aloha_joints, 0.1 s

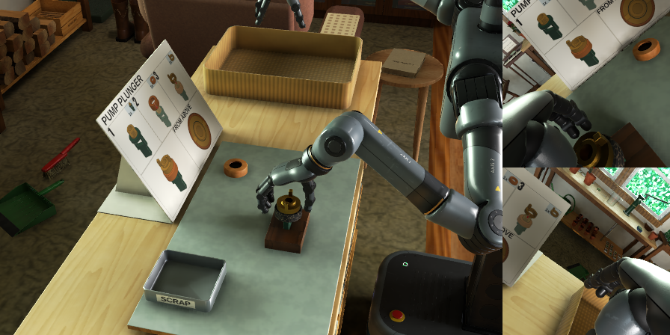R joints 89 51 -48 89 -112 96 -129, 583 -45 290, 0 0 -100, 100 0 0, 96, tips 17 -13 122, 29 106 123, 6 107 125, -18 107 121. L joints -19 53 37 130 63 -86 11, 419 476 103, -1 -1 -100, -100 -3 1, 69, tips 17 -5 124, 27 -89 125, 6 -91 125, -17 -91 121. Torso joints 551. Base. Camera 172 1510 966, 25 -77 -59, -95 -30 -1
[-0.332, 0.928, 0.645, 2.276, 1.098, -1.498, 0.200, 0.72, 0.017, -0.005, 0.124, 0.027, -0.089, 0.125, 0.006, -0.091, 0.125, -0.017, -0.091, 0.121, 1.558, 0.889, -0.833, 1.551, -1.961, 1.674, -2.249, 1.00, 0.017, -0.013, 0.122, 0.029, 0.106, 0.123, 0.006, 0.107, 0.125, -0.018, 0.107, 0.121, 0.551, 0.000, 0.000, 0.000]

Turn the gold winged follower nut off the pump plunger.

[-0.332, 0.930, 0.646, 2.276, 1.099, -1.499, 0.200, 0.75, 0.017, -0.002, 0.123, 0.028, -0.091, 0.125, 0.006, -0.091, 0.125, -0.017, -0.091, 0.121, 1.558, 0.889, -0.833, 1.551, -1.961, 1.675, -2.248, 1.00, 0.017, -0.013, 0.122, 0.029, 0.106, 0.124, 0.006, 0.107, 0.125, -0.018, 0.107, 0.121, 0.551, 0.000, 0.000, 0.000]
